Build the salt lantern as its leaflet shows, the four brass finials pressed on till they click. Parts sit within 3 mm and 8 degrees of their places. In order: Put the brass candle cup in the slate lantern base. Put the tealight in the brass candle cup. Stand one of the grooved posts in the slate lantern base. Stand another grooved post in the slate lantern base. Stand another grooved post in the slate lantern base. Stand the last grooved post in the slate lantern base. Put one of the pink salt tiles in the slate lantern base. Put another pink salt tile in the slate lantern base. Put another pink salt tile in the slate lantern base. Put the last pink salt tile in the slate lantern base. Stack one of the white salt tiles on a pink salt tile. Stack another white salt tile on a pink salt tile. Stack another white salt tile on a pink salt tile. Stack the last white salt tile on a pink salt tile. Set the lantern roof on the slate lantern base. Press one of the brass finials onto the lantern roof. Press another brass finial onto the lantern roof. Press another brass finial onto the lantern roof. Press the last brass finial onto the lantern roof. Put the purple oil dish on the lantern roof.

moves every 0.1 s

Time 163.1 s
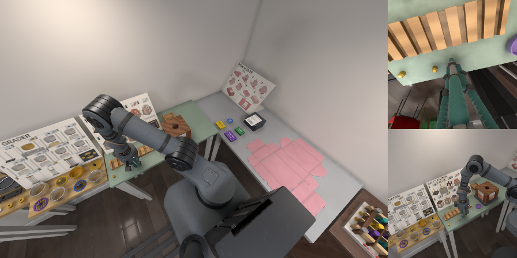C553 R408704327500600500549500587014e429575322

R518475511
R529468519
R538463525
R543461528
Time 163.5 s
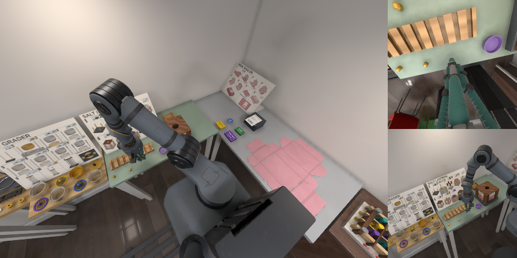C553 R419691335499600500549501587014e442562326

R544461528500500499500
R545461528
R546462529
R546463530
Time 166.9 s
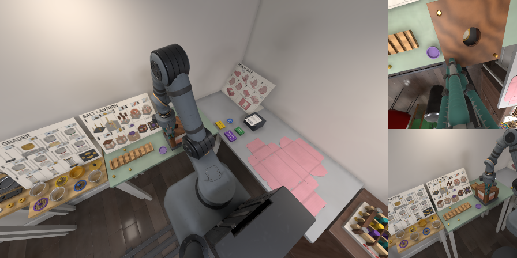C553 R462672363500600499549501587014e482547341

R500497501
R500492501
R500487501
R500485501
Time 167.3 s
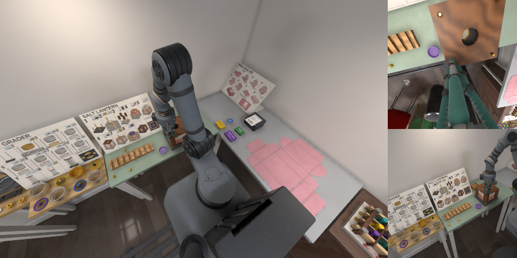C553 R462668363500600499549501587014e484546339

R500488500
R500492500
R500496500
hold
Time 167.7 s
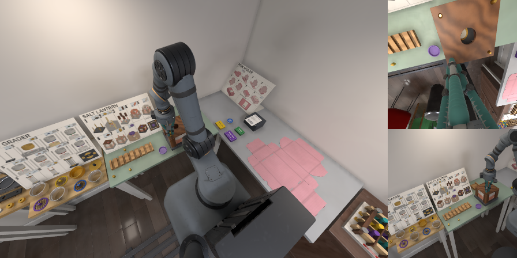C553 R462665363500600499549501587014e486545336

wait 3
R500503499
R500506499
R500510499501500501500
R500511499
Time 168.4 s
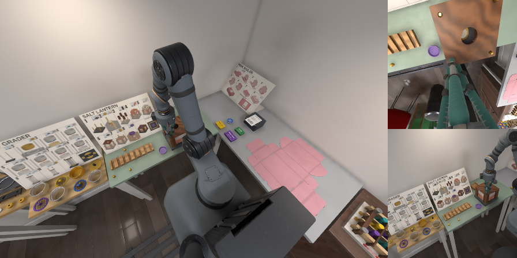C553 R462668363500600499549501587014e485545337

R500510500
R500509500
R500506500
R500504500
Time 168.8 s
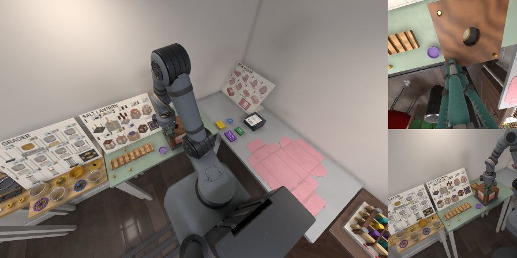C553 R462671362499600500549501587014e483547340

hold
hold
hold
R500501500
R500502500500500500510
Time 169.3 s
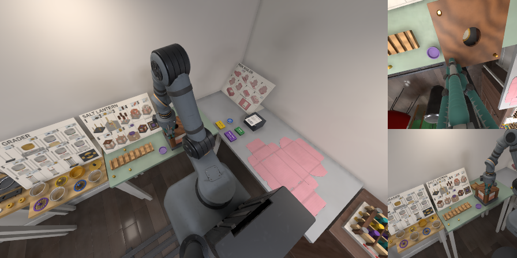C553 R462672363499600500549501587014e483547340

hold
hold
hold
R500502500
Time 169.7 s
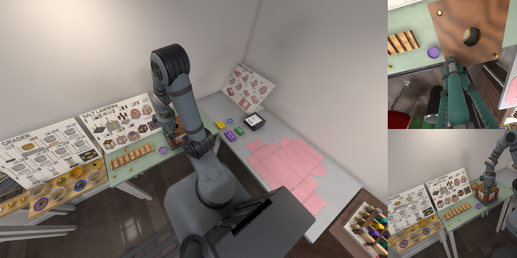C553 R462672363499600500549501587024e482547340

R500500500
R500498500
R501497500
hold
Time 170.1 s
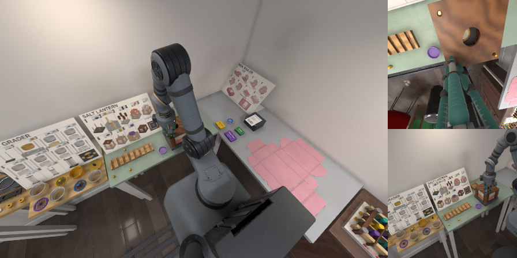C553 R462671363499600500549501587024e483547340

hold
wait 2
R500499500500500500483
hold
hold
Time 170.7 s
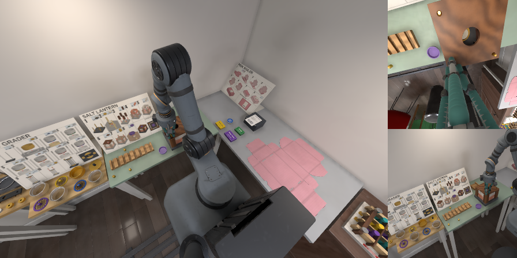C553 R462671363499600500549501587017e483547339

hold
hold
hold
hold
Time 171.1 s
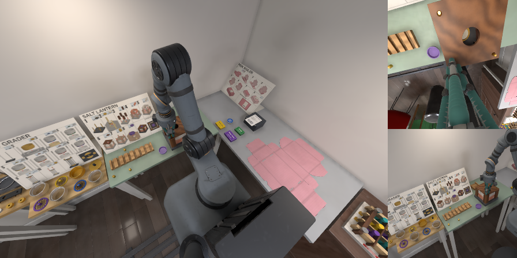C553 R462671363499600500549501587015e483547339

hold
R500502500
R500505500499500500500
R500507500
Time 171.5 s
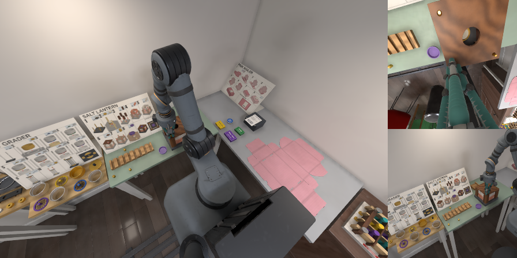C553 R462671363499600499549501587014e483547340

R500508501
hold
R500507501
R500503501
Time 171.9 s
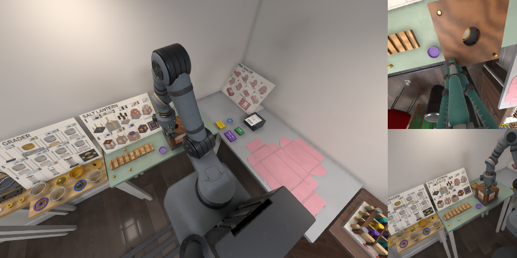C553 R461671363499600499549502587014e483547341

R500500501
R500499501
hold
hold
R500498501
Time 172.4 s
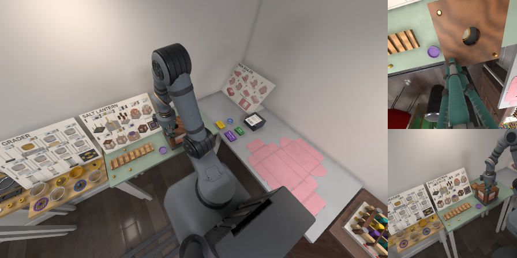C553 R462671363499600498549502587014e483547340

R500497501
hold
hold
R500496501501500500512
hold
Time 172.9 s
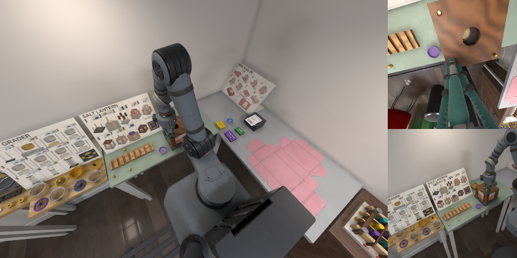C553 R462670363499600499549502587017e484547340

hold
hold
R500498499
R500491499
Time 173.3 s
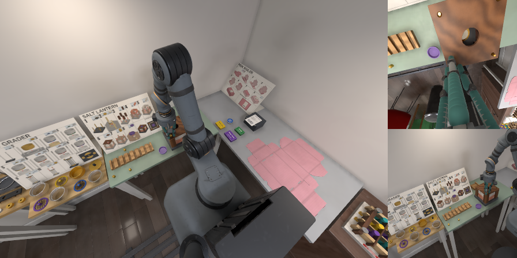C553 R462670363499600499549501587027e484546339

R498485498
R493481496
R483485489
R471494482
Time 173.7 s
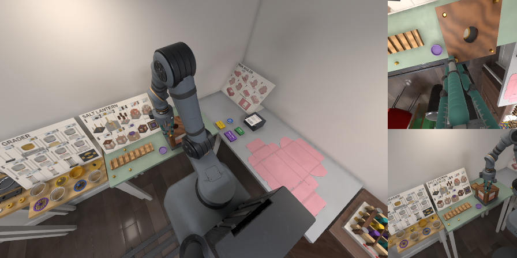C553 R458663360499600499549501587027e486544333

R460506475500500499503
R452516470
R448523468
R449526468
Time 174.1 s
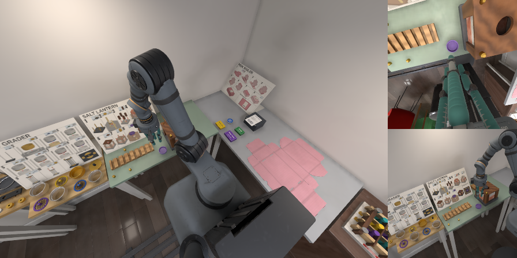C553 R440668348500600499549500587030e469547329

R450528468
R451529469
R451531469
R451532470
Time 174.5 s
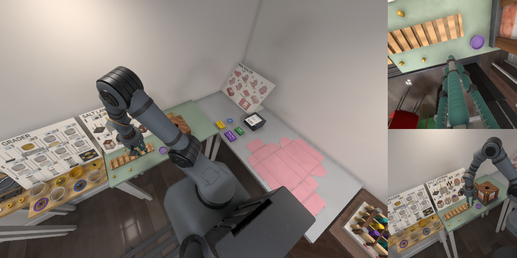C553 R419681335501600499549500587030e447557324

R454531472
R458529474
R465526478
R472521483
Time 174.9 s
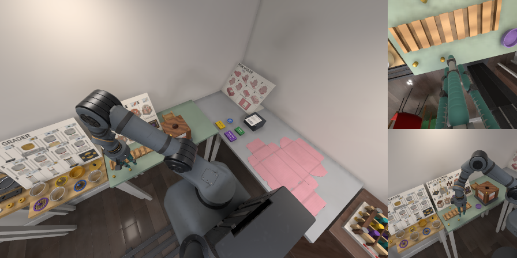C553 R402694323501600500549500587030e431569316

R481516489
R489512494
R495507498
R498503500
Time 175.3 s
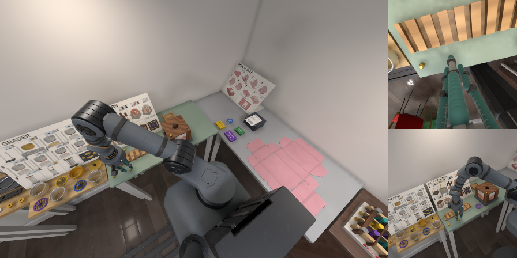C553 R396699319500600500549500587030e426575314

hold
hold
hold
hold
R500502500
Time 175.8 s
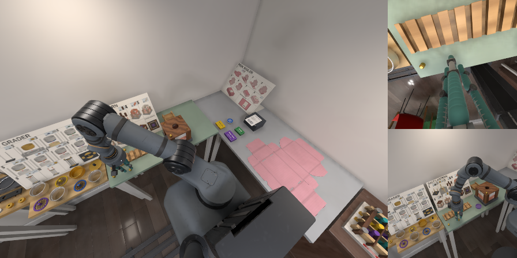C553 R396699319500600500549500587030e426575314

R501506500
R501510500
R501513500
R500513500
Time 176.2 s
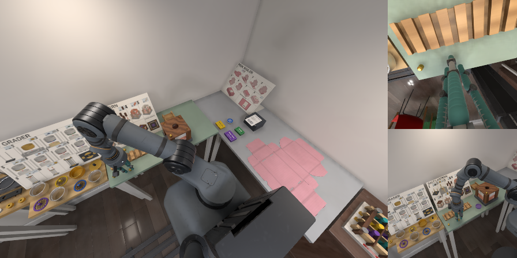C553 R396703319500600500549500587030e424577314

R500511500
R500507500
R500504500
hold
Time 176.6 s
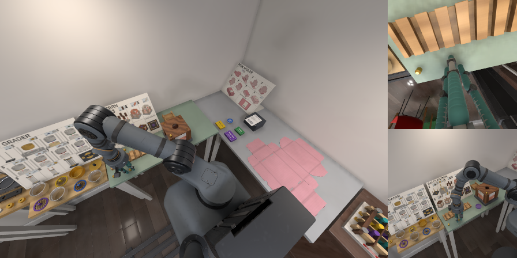C553 R396707319500600500549500587030e423580314

hold
hold
R500500500500500500478
hold
hold
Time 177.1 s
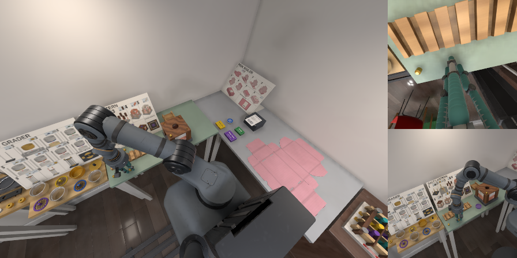C553 R396707319500600500549500587021e423580314

hold
hold
hold
hold
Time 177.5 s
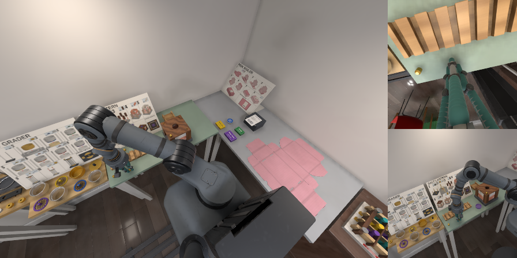C553 R396707319500600500549500587015e423580314

hold
hold
hold
R500495500
R501489501
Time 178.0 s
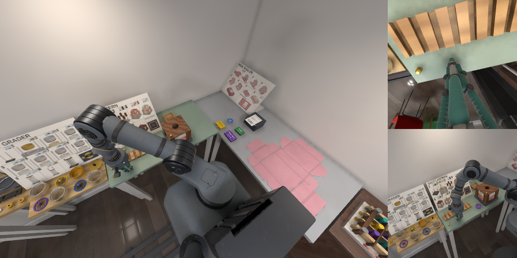C553 R396705319500600500549500587014e423580314

R506483507
R512479515
R520476526
R526473535
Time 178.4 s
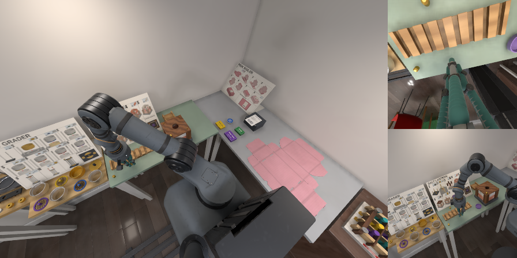C553 R402696328499600500549501587014e430572319

R530470540
R532469541
R532470542
R532470542
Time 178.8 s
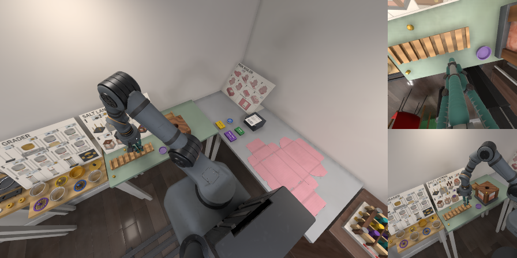C553 R415683345499600499549501587014e445561330

R532471543
R533471544
R533472544
R533473543
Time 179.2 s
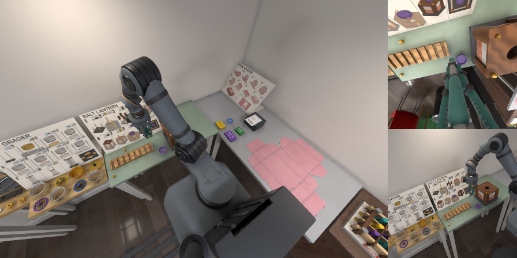C553 R429670364499600499549501587014e461555338

R533475543
R532477542
R529482539
R525488534
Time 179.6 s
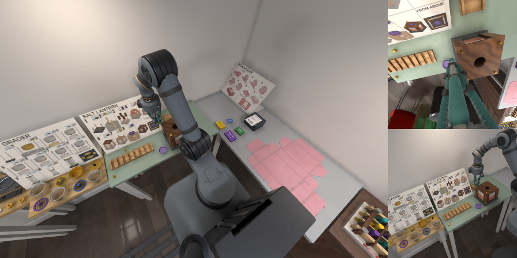C553 R441661381499600499549502587014e473553345

R520497527
R514504520
R507507510
R502508503
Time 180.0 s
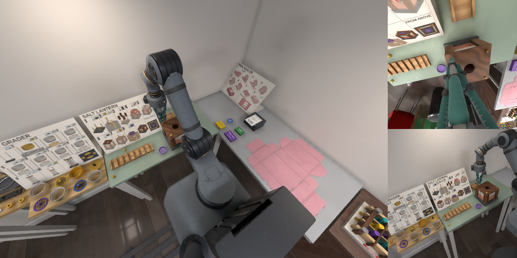C553 R446663388499600499549501587014e476554350

hold
hold
hold
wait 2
R499504499
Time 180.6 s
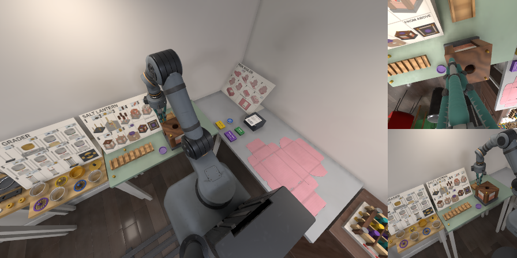C553 R446663388499600499549501587014e476555351

R498508499
R498511499
R499512499
R500511500
